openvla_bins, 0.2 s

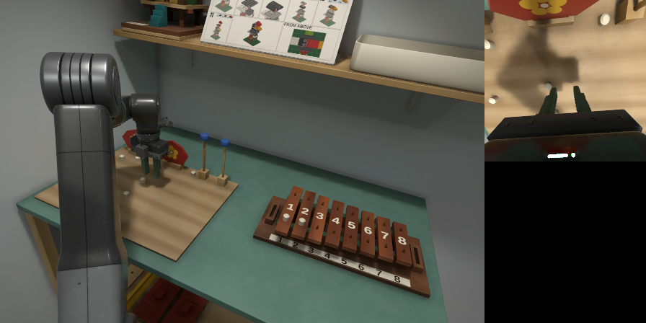R -294 35 953, -9 85 52, 91 27 -30, 32. Base. Camera 606, 9 -85 -51

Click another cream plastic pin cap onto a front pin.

108 127 138 128 128 128 74 128 128 128
